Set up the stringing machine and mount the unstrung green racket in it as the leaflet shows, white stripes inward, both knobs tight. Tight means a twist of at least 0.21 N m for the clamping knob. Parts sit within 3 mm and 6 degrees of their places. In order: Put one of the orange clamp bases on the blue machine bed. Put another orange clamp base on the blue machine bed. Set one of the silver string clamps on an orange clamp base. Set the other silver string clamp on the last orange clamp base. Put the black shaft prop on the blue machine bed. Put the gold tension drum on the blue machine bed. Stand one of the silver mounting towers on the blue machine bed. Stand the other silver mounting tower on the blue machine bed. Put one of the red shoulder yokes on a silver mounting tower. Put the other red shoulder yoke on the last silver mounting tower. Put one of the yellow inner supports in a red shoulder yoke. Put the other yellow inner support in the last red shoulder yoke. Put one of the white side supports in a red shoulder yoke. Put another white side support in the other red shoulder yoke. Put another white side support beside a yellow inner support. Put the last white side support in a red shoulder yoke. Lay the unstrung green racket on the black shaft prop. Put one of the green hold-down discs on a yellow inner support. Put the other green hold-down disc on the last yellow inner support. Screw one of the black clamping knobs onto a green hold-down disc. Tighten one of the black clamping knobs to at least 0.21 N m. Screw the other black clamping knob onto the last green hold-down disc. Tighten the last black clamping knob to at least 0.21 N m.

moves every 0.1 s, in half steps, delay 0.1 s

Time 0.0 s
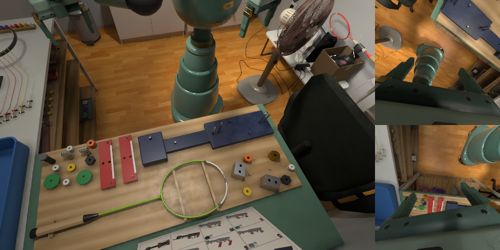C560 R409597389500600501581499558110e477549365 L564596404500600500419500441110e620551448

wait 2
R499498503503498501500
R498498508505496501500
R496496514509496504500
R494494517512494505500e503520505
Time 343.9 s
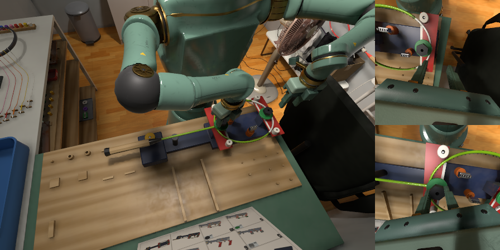C560 R539649341500600501589499545032e478569308 L600635351500600500598500519047e653575400

R498500501501620502500
R499500503501618502500
R499500503501618502500
R501500502501618502500e495538496
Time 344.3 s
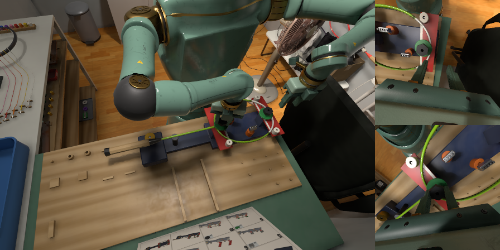C560 R539649341501600501593500462032e476574307 L600635351500600500598500519047e653575400

R501502502501620502500
R501502502501620502500
R501502502501620502500
R501502502501618502500
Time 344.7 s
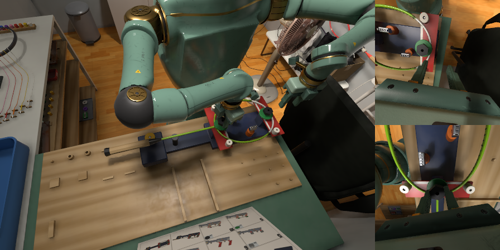C560 R539649341501600500532500405032e475582307 L600635352500600500598500519047e653575400

R500502500501618502500
R500502500501620502500
R500502500501620502500
R500502500501618502500
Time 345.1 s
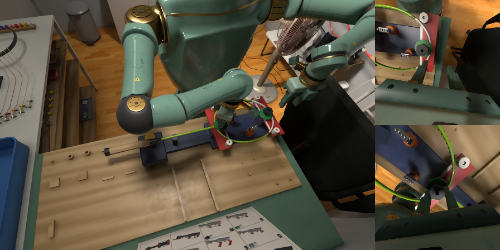C560 R539649341501600500449501414032e474589307 L600635352500600500598500519047e653575400

R500502500501618502500
R499504498501620502500
R499504498501620502500
R497504499501620502500e498548508
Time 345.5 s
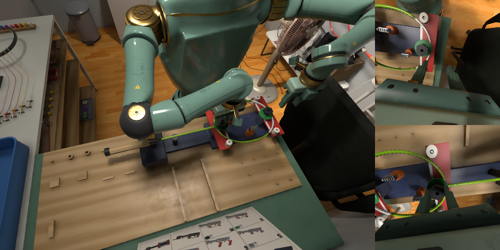C560 R539649341501600500402501483032e473597307 L601635352500600500598500519047e653575400

R497504499499618503500
R497504499500620504500
R496504500502620503500e501532509
R496504500502618503500
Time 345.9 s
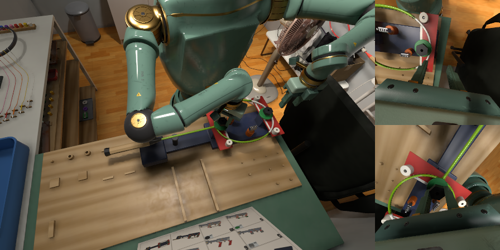C560 R539649341501600500423501563032e474605309 L601635352500600500598500519047e653575400

R496504500502618503500
R494504501502614503500
R494504501502576503500
R495504503502530503500
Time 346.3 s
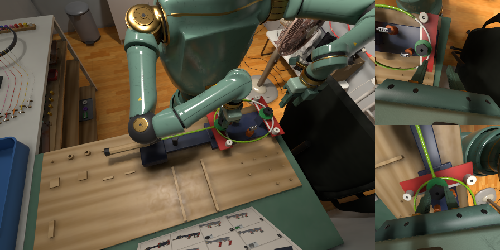C560 R540649341502600500493500600032e474611311 L601635352500600500598500519047e653575400

R495504503502506503500
hold
R498500501500500500500
hold
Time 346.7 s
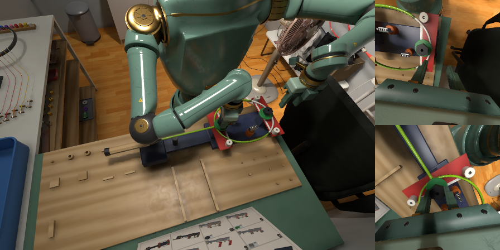C560 R540649341502600500500500600032e474611311 L600635351500600500598500519047e653575400

hold
hold
R498500501500500500500
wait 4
R500500500500500500514
hold
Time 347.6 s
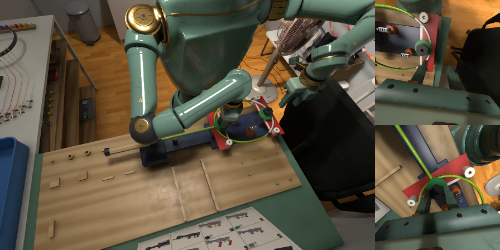C560 R540649341501600500500500600046e474611311 L600635351500600500598500519047e653575400

hold
hold
R497500502501472502500
R495502503501426502500
R497502502503394501500
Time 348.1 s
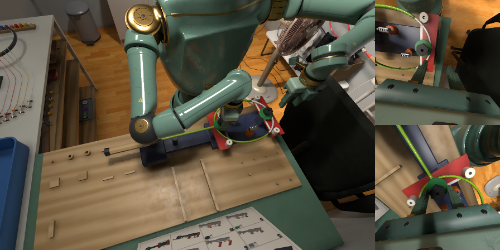C560 R539649341501600501486499599046e474609311 L600635351500600500598500519047e653575400

R498500501502384499500
R500498500502384499500
R500498500501384497500
R500498500501384497500
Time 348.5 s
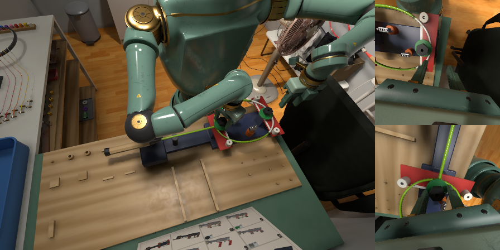C560 R539650341500600501417499556046e474601308 L600635351500600500598500519047e653575400

R498498501502384499500
R500498500502382499500
R500498500501382497500
R500498500501384497500
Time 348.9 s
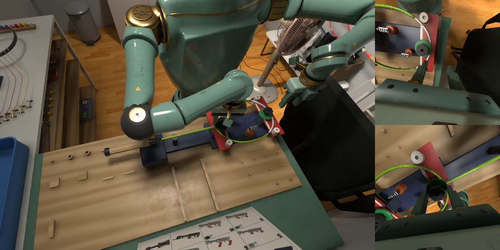C560 R539650341500600501403500475046e474592307 L600635351500600500598500519047e653575400

R498498501500384500500
R500498500500382500500
R501498502502382499500
R500498500502384499500
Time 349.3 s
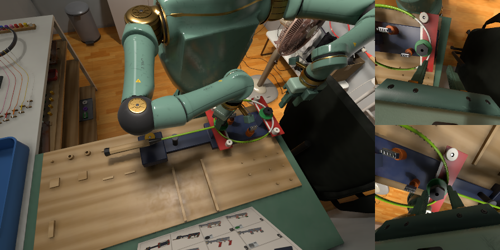C560 R539650341500600501455500411046e475584307 L600635352500600500598500519047e653575400

R500498500501384497500
R500498500501384497500
R500498500502384499500
R500498500500382500500
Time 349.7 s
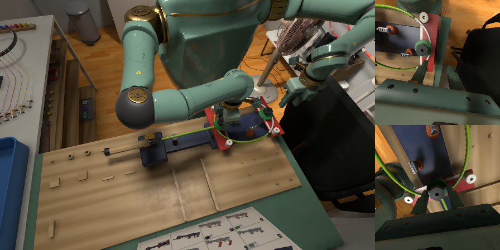C560 R539650341500600501536501407046e476577307 L600635351500600500598500519047e653575400

R501500502500382500500
R499500503502382499500
R500498500502384499500
R500498500499384498500
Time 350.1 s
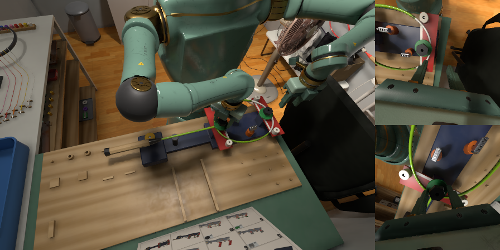C560 R539650341500600501594500466046e478571308 L600635352500600500598500519047e653575400

R500498500499384498500
R500498500500398500500
R498498501500430500500
R500498500500462500460
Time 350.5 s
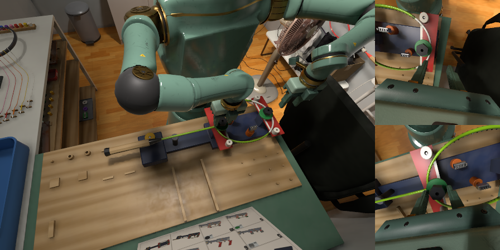C560 R539650341500600501591500541046e479566309 L600635352500600500598500519047e653575400

R498500501500484500460
R500500500500496500467
hold
R500500500500526500500
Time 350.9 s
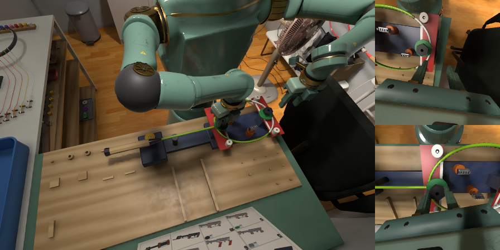C560 R539650341500600501586499551032e479566309 L600635352500600500598500519047e653575400

R498500501500572500500
R498500501501608502500
R498500501501620502500
R501500502501620502500
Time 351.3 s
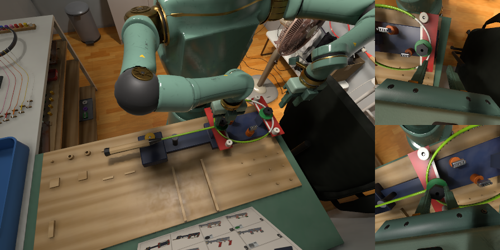C560 R539650341500600501600500498032e478570308 L600635352500600500598500519047e653575400

R501500502501622502500
R501500502501620502500
R501502502501622502500e493540495
R501502502501620502500
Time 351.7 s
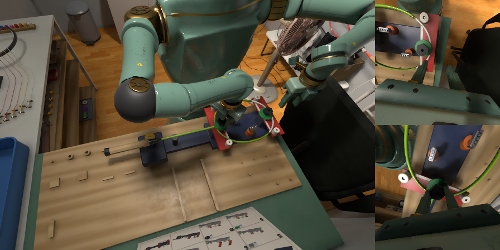C560 R539650341501600500563500423032e476577307 L600635352500600500598500519047e653575400

R501502502501620502500
R501502502501622502500
R500502500501622502500
R500502500501620502500
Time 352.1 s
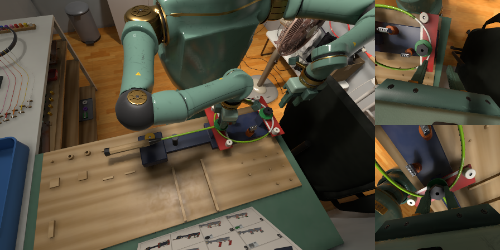C560 R539650341500600501481501402032e475584307 L600635352500600500598500519047e653575400

R500502500501620502500
R500502500501620502500
R500502500499622503500
R499502498499622503500
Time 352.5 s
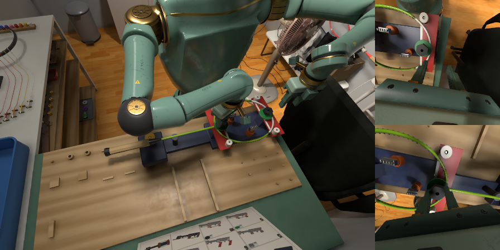C560 R539649341501600501413501451032e474591307 L600635352500600500598500519047e653575400

R499504498499620503500
R497504499499620503500
R497504499499622503500
R497504499500620504500e502548511
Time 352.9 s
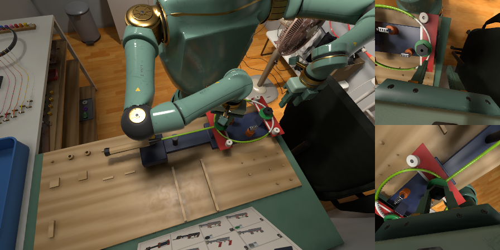C560 R539649341501600500406501535032e473600308 L601635352500600500598500519047e653575400

R496504500500620504500
R496504500502620503500
R494504501502622503500
R494504501502596503500
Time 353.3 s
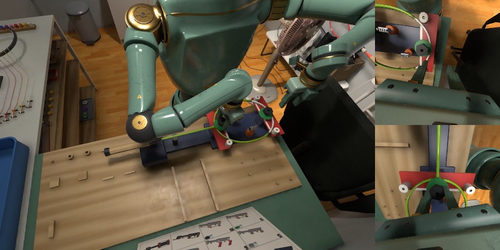C560 R540649341501600500467500594032e474609311 L601635352500600500598500519047e653575400

R495504503502548503500
hold
hold
hold
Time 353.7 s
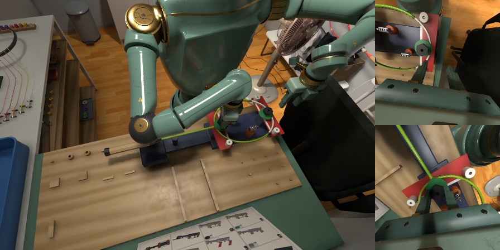C560 R540649341501600500499500600032e474611311 L601635351500600500598500519047e653575400

R498500501500500500500
hold
hold
hold
R498500501500500500500
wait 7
R500500500500500500514
hold
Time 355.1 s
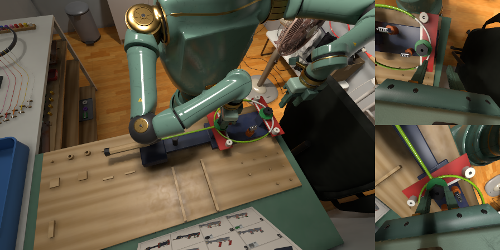C560 R540649341501600500500500600035e474611311 L600635352500600500598500519047e653575400

hold
hold
R499498503500494500500
R497500502501456502500
R494502501501412502500
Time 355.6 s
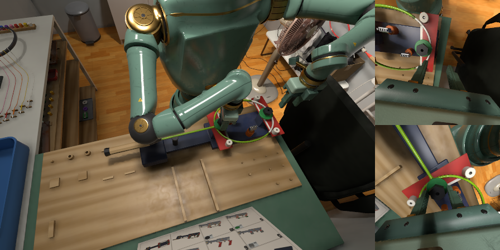C560 R539649341501600500495500600046e474610311 L600635351500600500598500519047e653575400

R496502500502388499500
R498500501502384499500
R500498500502382499500
R500498500502382499500
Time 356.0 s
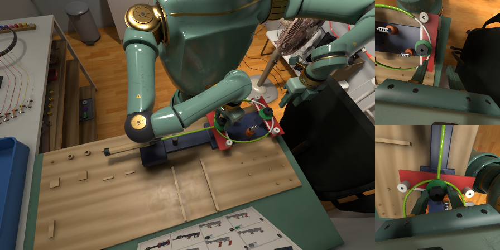C560 R539650341500600501425500566046e473601309 L600635351500600500598500519047e653575400

R500498500501384497500
R500498500501384497500
R500498500502384499500
R500498500500382500500
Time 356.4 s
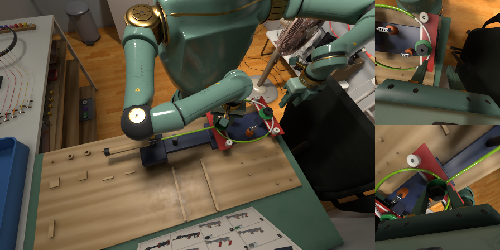C560 R539650341500600501401501488046e474593307 L600635351500600500598500519047e653575400

R500498500499382498500
R501498502501384497500
R500498500502384499500
R500498500502384499500
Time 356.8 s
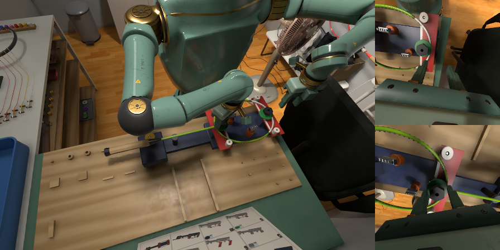C560 R539650341500600501444501417046e475585307 L600635352500600500598500519047e653575400

R500498500501384497500
R500498500501382497500
R500498500500382500500
R500498500500384500500
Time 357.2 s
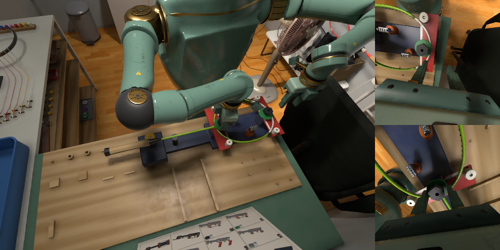C560 R539650341500600501525501403046e476578307 L600635351500600500598500519047e653575400

R501498502500384500500
R500498500501382497500
R500498500502382499500
R498500501500384500500
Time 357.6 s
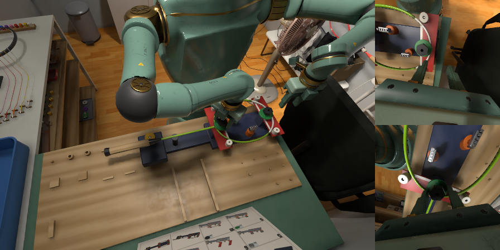C560 R539650341500600501589500455046e478572308 L600635352500600500598500519047e653575400

R500498500500384500500
R501498502500386500500
R500498500500410500500
R500500500499442498460
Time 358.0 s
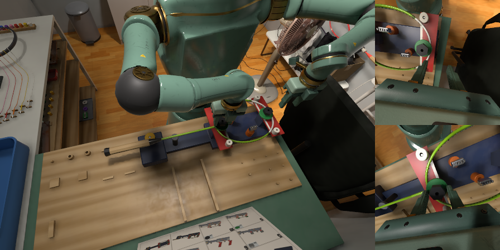C560 R539650341500600501594500534046e479566309 L600635351500600500598500519047e653575400

R498500501500472500460
R499500503500490500467
hold
R498500501500506500500
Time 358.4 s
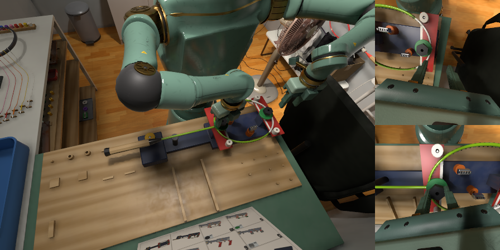C560 R539650341500600500586500552032e480566309 L600635351500600500598500519047e653575400

R498500501500546500500
R498500501500590500500
R499500503500614500500
R499500503501620502500
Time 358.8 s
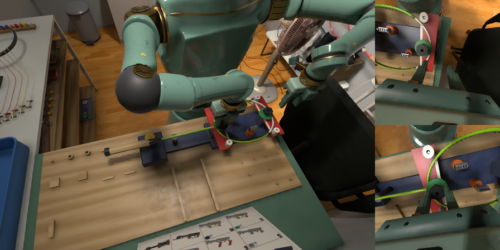C560 R539650341500600500599500512032e478569308 L600635351500600500598500519047e653575400

R499500503501622502500
R501500502501622502500
R501500502501620502500
R501500502501620502500
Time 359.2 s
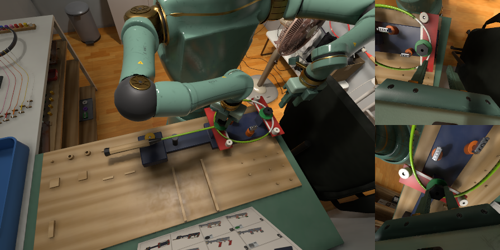C560 R538650341500600500573500431032e477575307 L600635351500600500598500519047e653575400

R501500502501622502500
R501502502501622502500
R503502501501622502500e494544497
R502502499501622502500
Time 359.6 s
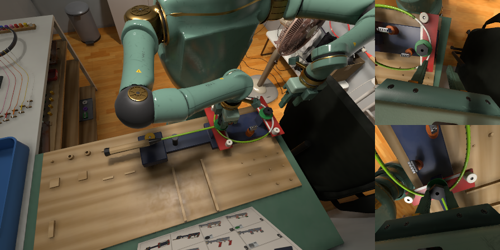C560 R538650341500600500495500400032e475582307 L600635352500600500598500519047e653575400

R502502499501622502500
R502502499500620500500
R502502499498620501500
R499502498499622503500
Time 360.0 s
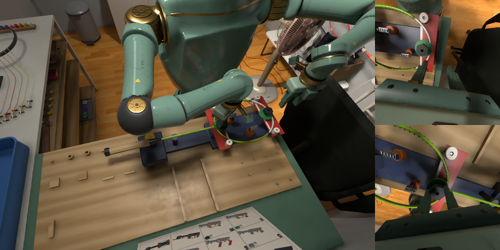C560 R539650341501600501420501440032e474590307 L600635352500600500598500519047e653575400

R499502498499622503500
R499502498499622503500
R496502498499622503500
R496504498499620503500
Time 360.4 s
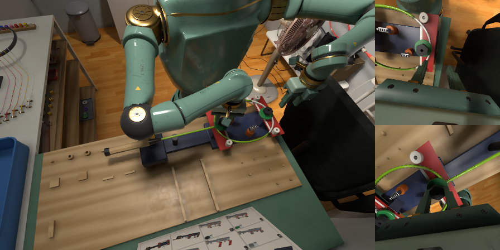C560 R539650341501600501403501523032e473598308 L601635352500600500598500519047e653575400

R495504499500620504500
R495504499500622504500
R496504500500622504500
R494504501500616504500e502546515
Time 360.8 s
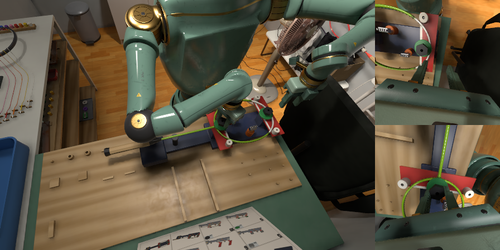C560 R540650341502600500455501589032e474606310 L601635352500600500598500519047e653575400

R494504501502578503500
hold
R492504502502506503500
hold
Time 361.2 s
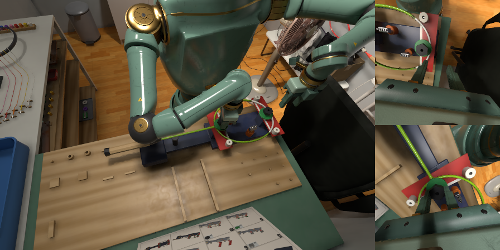C560 R540650341502600500499500600032e474611311 L601635352500600500598500519047e653575400

R498500501500500500500
hold
hold
hold
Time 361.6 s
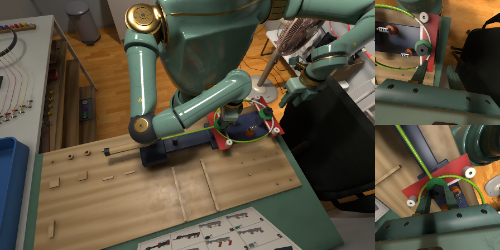C560 R540650341502600500500500600032e474611311 L600635351500600500598500519047e653575400

R498500501500500500500
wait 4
R500500500500500500514
hold
hold
hold
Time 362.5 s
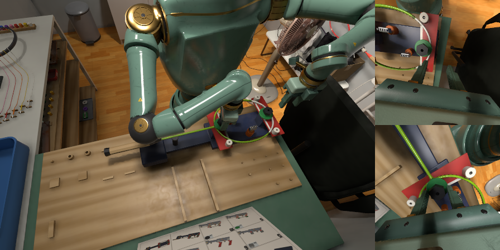C560 R540650341502600500500500600046e474611311 L600635351500600500598500519047e653575400

R497500502501474502500
R495502503501428502500
R496502500503394501500
R498500501502384499500
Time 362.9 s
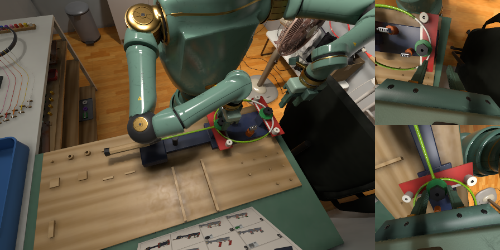C560 R539650341500600501457499590046e474606310 L600635351500600500598500519047e653575400

R498498501502384499500
R498498501501384497500
R500498500501382497500
R500498500502382499500
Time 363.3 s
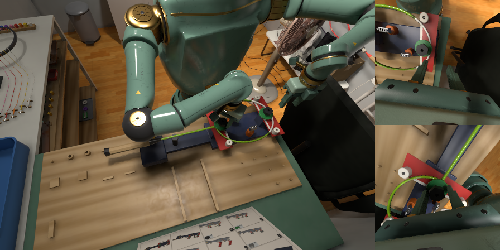C560 R539650341501600501404500527046e473598308 L600635351500600500598500519047e653575400

R500498500500384500500
R500498500499384498500
R500498500501382497500
R500498500502382499500
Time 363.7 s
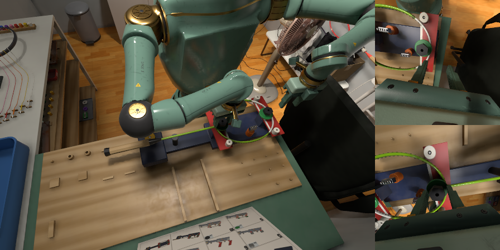C560 R539650341501600501416501446046e474589307 L600635352500600500598500519047e653575400

R500498500502384499500
R501498502502384499500
R501498502502384499500
R500498500499384498500
